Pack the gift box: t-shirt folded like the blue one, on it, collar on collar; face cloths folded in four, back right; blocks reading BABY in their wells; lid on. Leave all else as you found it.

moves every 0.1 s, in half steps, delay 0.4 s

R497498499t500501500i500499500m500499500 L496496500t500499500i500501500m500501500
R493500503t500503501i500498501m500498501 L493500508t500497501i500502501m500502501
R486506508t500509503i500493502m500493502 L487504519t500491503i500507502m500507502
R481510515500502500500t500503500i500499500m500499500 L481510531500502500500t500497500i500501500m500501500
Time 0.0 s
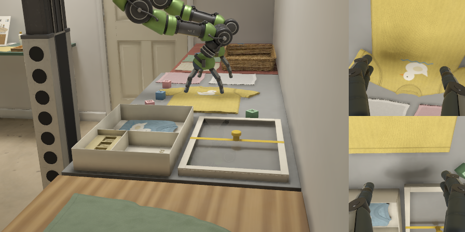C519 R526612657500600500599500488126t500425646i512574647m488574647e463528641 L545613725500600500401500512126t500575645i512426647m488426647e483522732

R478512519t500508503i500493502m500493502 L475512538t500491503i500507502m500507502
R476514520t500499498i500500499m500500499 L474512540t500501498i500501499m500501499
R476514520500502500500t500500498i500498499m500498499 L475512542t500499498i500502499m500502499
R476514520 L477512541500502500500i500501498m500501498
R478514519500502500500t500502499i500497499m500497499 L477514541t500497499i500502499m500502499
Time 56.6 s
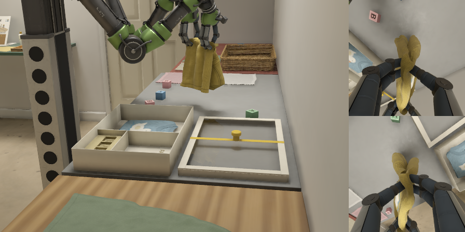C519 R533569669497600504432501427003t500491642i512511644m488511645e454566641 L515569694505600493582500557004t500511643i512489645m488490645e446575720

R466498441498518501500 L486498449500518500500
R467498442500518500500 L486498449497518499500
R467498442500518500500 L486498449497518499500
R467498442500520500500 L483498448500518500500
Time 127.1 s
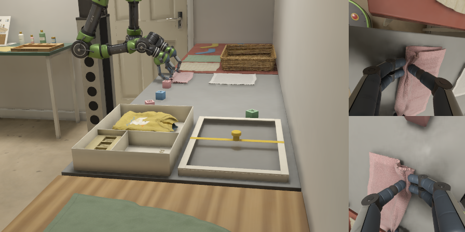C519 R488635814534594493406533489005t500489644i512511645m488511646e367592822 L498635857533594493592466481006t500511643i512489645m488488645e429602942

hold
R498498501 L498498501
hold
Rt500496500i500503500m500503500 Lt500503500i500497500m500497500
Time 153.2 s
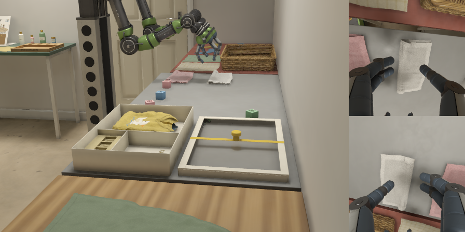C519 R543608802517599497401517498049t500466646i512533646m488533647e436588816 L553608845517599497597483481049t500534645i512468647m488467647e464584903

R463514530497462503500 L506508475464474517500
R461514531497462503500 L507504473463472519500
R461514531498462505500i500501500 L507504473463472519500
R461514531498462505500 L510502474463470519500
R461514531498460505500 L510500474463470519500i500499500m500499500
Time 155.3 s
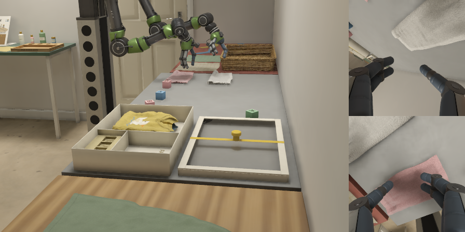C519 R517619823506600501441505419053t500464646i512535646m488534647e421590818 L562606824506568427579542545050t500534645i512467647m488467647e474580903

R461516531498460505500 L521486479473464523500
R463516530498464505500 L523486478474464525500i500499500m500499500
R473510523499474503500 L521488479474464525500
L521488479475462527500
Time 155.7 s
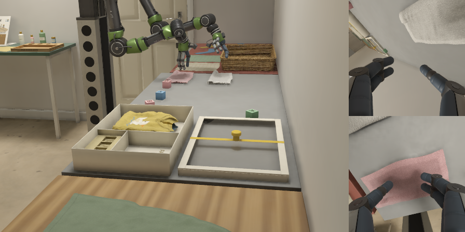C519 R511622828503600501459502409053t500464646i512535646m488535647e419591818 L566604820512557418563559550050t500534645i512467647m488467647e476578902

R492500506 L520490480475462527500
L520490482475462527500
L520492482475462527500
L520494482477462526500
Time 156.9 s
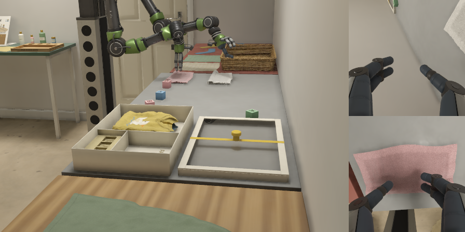C519 R504625833500600500480500402053t500464646i512535646m488535647e417591819 L577600810545535418500592539051t500534645i512466647m488466647e480575897

hold
hold
hold
hold
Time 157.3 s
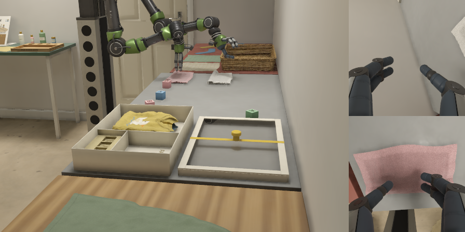C519 R504625833500600500480500402053t500464646i512535646m488535647e417591819 L578600809552534421488594532051t500534645i512466647m488466647e481574896

hold
L498496501
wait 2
L502500499494488507500t500501500
L506502495488476517500
L509506491483466525500
L508506490482462528500
L508508490483462530500
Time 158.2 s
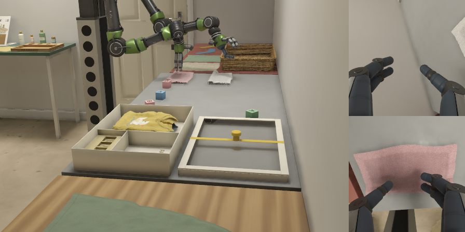C519 R504625833500600500480500402053t500464646i512535646m488535647e417591819 L578600809552534421488594532051t500534645i512466647m488466647e481574896

L507510490483462530500
L506512493484460532500
L506514499484460532500
L509516505484460532500
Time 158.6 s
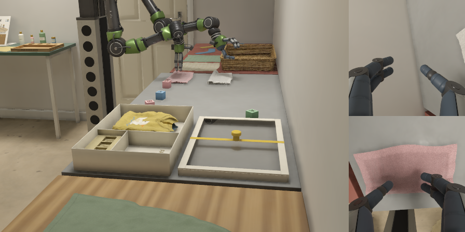C519 R504625833500600500480500402053t500464646i512535646m488535647e417591819 L580600808558534426476594525052t500535645i512466647m488466647e481573895

L509516511484460532500i500499500m500499500
L509518516485460531500
L508518518486460533500
L507520521486460533500
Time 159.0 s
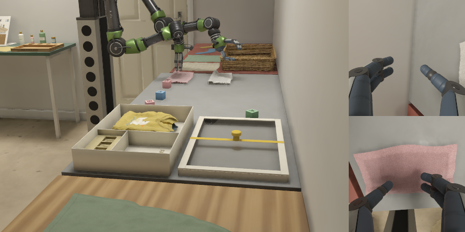C519 R504625833500600500480500402053t500464646i512535646m488535647e417591819 L581602807567538436457590509052t500535645i512466647m488466647e482571892

L505520520486460533500
L501522522488460532500
L498524521489460534500
L496524520489460534500
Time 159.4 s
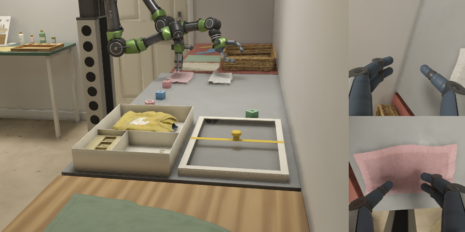C519 R504625833500600500480500402053t500464646i512535646m488535647e417591819 L583606809573546449441580489052t500535645i512466647m488466647e484570891

L494522520489462534500
L491522519490462535500
L489522518492462535500
L486524517492460535500
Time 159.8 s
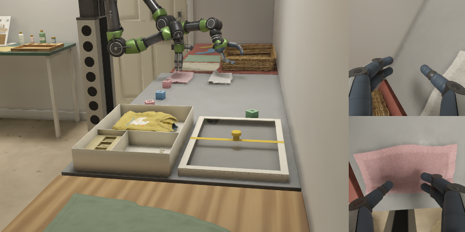C519 R504625833500600500480500402053t500464646i512535646m488535647e417591819 L584610812573556462433568470052t500535645i512465647m488465647e485568890

L481524517492460535500t500501500
L479522516492460536500
L479520516492460536500
L476518515492462536500
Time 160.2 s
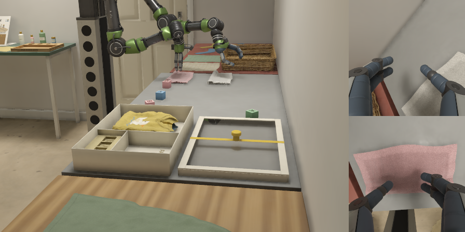C519 R504625833500600500480500402053t500464646i512535646m488535647e417591819 L583614815569568473430552452052t500535645i512465647m488465647e487566890

L474520514494462536500
L470518511495462537500
L467516510495462537500
L467514509495462537500
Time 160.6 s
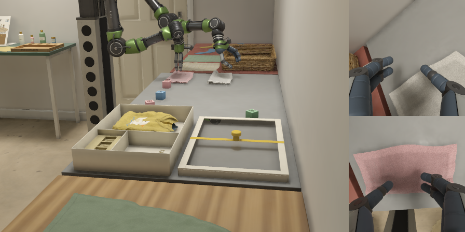C519 R504625833500600500480500402053t500464646i512535646m488535647e417591819 L581618818561578483432539437053t500536645i512465647m488465647e489565889

L465512509495462537500i500499500m500499500
L464510508497462537500
L461508507498462538500
L460506505498462538500
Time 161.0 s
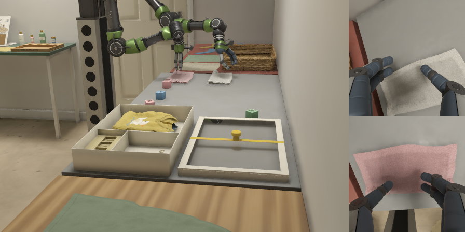C519 R504625833500600500480500402053t500464646i512535646m488535647e417591819 L576621820545589492442522421053t500536645i512465647m488465647e491563888

L460504503498462538500
L459500501498462538500
L458500499499464538500
L470498501500474529500
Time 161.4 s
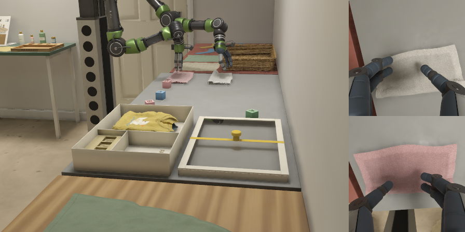C519 R504625833500600500480500402053t500464646i512535646m488535647e417591819 L571624821527596498456511411054t500536645i512465647m488465646e492561888

L480498500
hold
hold
hold
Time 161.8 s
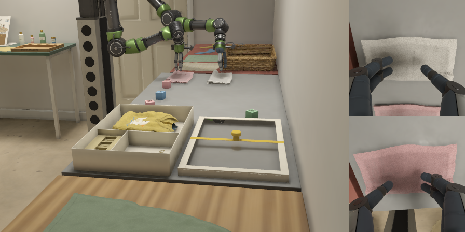C519 R504625833500600500480500402053t500464646i512535646m488535647e417591819 L564625821507600501474502403054t500536645i512465647m488465646e493560887

hold
hold
hold
hold
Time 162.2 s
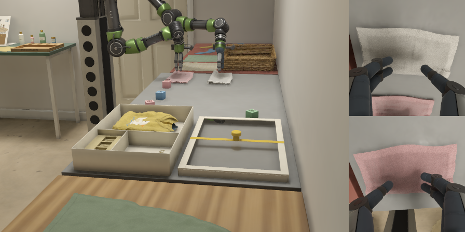C519 R504625833500600500480500402053t500464646i512535646m488535647e417591819 L562625821500600501480501402054t500536645i512465647m488465646e494559887

hold
R498512501 L501510502
R500524500 L501524502
R500536500 L503534501
R500540500 L503540501
R500542500 L503540501
R500540500 L503540501
R500534500 L501532502
R500526500 L499524503
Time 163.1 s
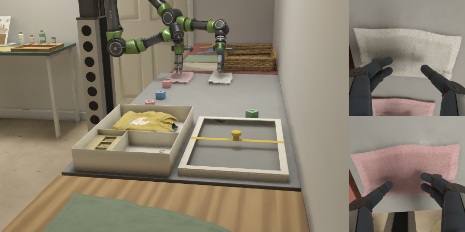C519 R505628833500600500480500402053t500464646i512535646m488535647e416591819 L562627821500600501480501402054t500536645i512465647m488465646e495558886

R499518503 L499516503
R499514503 L499514503
R498514501 L497514503
R498514501 L496512502
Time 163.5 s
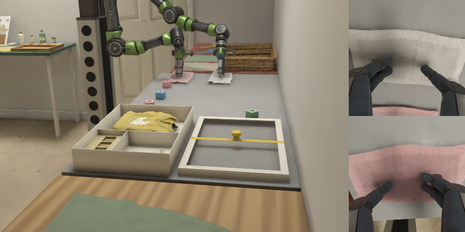C519 R505634832500600500480500402053t500464646i512535646m488535647e416591819 L563634821499600501480501402054t500536645i512465647m488465646e497555885

L496508502
Rt500499500m500501500
Lt500501500
Ri500501501
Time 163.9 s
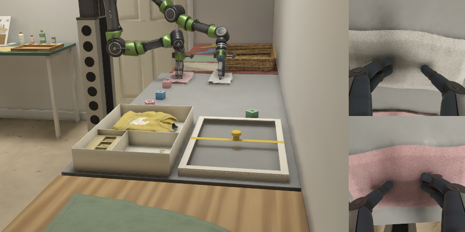C519 R505637832500600500480500402054t500464646i512535646m488535647e415591819 L563637821500600501480501402054t500536645i512465647m488465646e499552884

hold
hold
Rt500502500i500498500m500499500 Lt500498500i500502500m500502500
Rt500507499i500495500m500495500 Lt500493499i500506499m500505499
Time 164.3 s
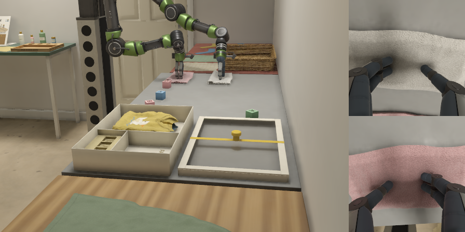C519 R505637832501600500480500402054t500464645i512535646m488535646e415591819 L563637821500600501480501402054t500536645i512464647m488464646e500551883

Rt500511498i500492499m500492499 Lt500488498i500509499m500509499
Lt500488498i500509499m500509499
Rt500510498i500491499m500491499 Lt500489498i500510499m500510499
Rt500505500i500494500m500494500 Lt500495500i500507500m500506500
Li500504500
Rt500500501m500498501 Lt500504502i500498501m500499501
Rt500499501 Lt500508502i500495501m500495501
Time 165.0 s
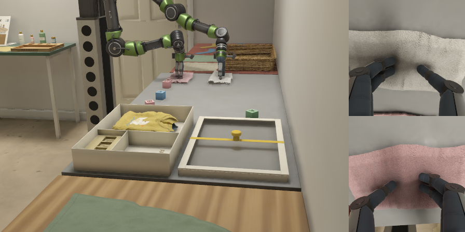C519 R505637832501600500480500402040t500473644i512530646m488530645e415591819 L563637821500600501480501402038t500526644i512471646m488471645e500551883

Rm500500501 Lt500509502i500494501m500494501
Rt500498501i500500501 Lt500508501i500494501m500494501
Lt500506501i500494501m500495501
Li500495501m500496501
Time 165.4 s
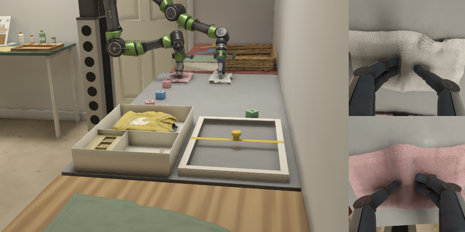C519 R505637832501600500480500402030t500477644i512525645m488525645e415591819 L563637821500600501480501402028t500522644i512477645m488476645e500551883

Lt500503501m500496501
Rt500498501m500501501 Lt500498499i500501500m500501500
Rt500497501i500502501m500502501 Lt500491498i500506499m500506499
Rt500495501i500503501m500503501 Lt500485496i500511498m500511498
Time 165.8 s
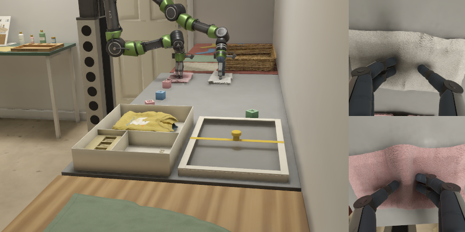C519 R505637832501600500480500402031t500477644i512525646m488524646e415591819 L563637821500600501480501402041t500530645i512472646m488472646e500551883

Lt500485496i500512497m500512497
Rt500495501i500503501m500503501 Lt500491498i500508499m500508499
Rt500496501i500504501m500504501 Lt500498500
Rt500498501i500502501m500502501 Lt500501502i500501501m500500501
Rt500499501 Lt500505502i500497501m500497501
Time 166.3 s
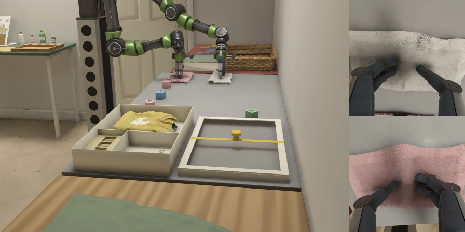C519 R505637832501600500480500402033t500475645i512525646m488525646e415591819 L563637821500600501480501402032t500524644i512475645m488475646e500551883

Ri500501500 Lt500509503i500493502m500494502
Rt500504499i500497500m500497500 Lt500509502i500492502m500493502
Rt500506498i500496499m500496499 Lt500508502i500493502m500493502
Rt500504499i500497500m500497500 Lt500507501i500494501m500493501
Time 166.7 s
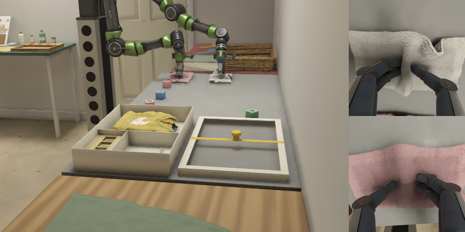C519 R505637832501600500480500402036t500473645i512526646m488525646e415591819 L563638821500600501480501402017t500517643i512482645m488482645e500551883

Rt500506498i500495499m500495499 Lt500503501i500497501m500497501
Rt500509498i500493499m500493499 Lt500498500i500501500m500501500
Rt500508498 Lt500492498i500506499m500506499
Rt500503500m500496500 Lt500487496i500510498m500510498
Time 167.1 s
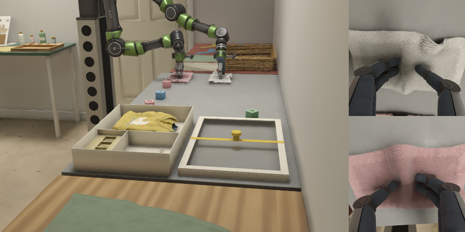C519 R505637832501600500480500402032t500475645i512524646m488524646e415591819 L563637821500600501480501402030t500525645i512477646m488477646e500551883

Rt500502500i500497500m500497500 Lt500482493i500514496m500515496
Rt500500501i500499501m500499501 Lt500485494i500513496m500513496
Rt500503500i500497500m500497500 Lt500490497i500509498m500510498
Lt500495500i500505500m500505500
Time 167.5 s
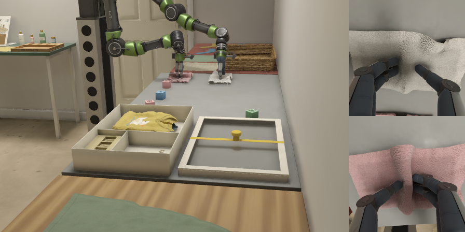C519 R505638832501600500480500402017t500484642i512518645m488518645e415591819 L563637821500600501480501402027t500522644i512478646m488478646e500551883

Rt500507498i500494499m500494499 Li500505499m500505499
Rt500507498i500493499m500494499 Li500505499
Rt500512495i500489497m500489497 Lt500493498i500507498m500507498
hold
Rt500515493i500487495m500487495 Lt500487495i500512496m500512496
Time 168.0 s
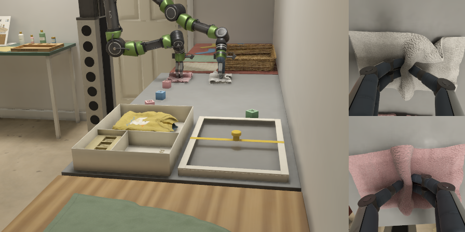C519 R505637832501600500480500402013t500485643i512516645m488516645e415591819 L563638821500600501480501402007t500512641i512487644m488487644e500551883

Lt500486493i500513495m500513495
Rt500517492i500486495m500487495 Lt500484492i500515494m500515494
Rt500518492 Lt500483492m500515494
Rt500518491i500486494m500486494 Li500515494
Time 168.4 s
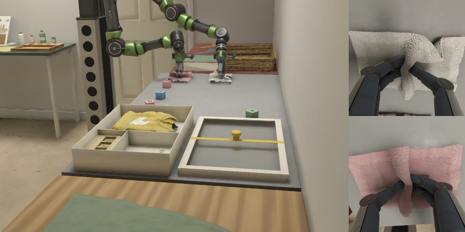C519 R505638832501600500480500402006t500488642i512512644m488511644e415591819 L563638821500600501480501402006t500511642i512487645m488488645e500551883

Lm500515494
Rt500518491
R498504501
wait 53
R498502501 L497498503
R498490501 L497488503
R498478501 L497476503
R498468501 L498464501i500515494
R498462501 L498460501m500516493
R496470502 L496468502t500483491
hold
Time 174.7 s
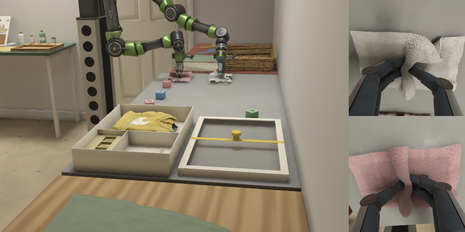C519 R505637832501600500480500402005t500488642i512511644m488511644e415591819 L563637821500600501480501402005t500510642i512488645m488489645e499551884

hold
hold
hold
hold
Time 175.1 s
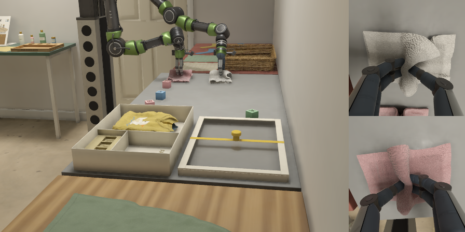C519 R505632832501600500480500402005t500489642i512511644m488511644e416591819 L563632821500600501480501402004t500510642i512488645m488489645e497555885

R499496503 L498496501
R499492503e506494499 L498490501e504490498
R498480501e506482499 L498480501e504478498
R498466501e504466500 L496464502e502464499
R498450501e504452500 L496450502e502450499
R498436501e506444499 L497436503e501446502
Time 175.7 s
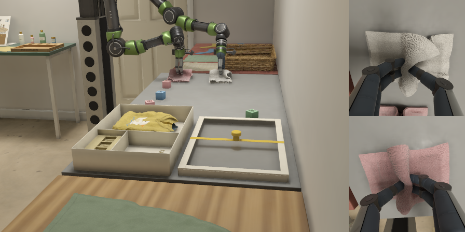C519 R505632832500600500480500402005t500489642i512511644m488511644e416591819 L563632821500600501480501402004t500510642i512488645m488489645e497556885

R498430501e506442499 L497430503e501444502
R498432501e506442499 L497432503e501442502
R499438503e506442499 L496436502e502440499
R499440503e506442499 L498438501e504438498
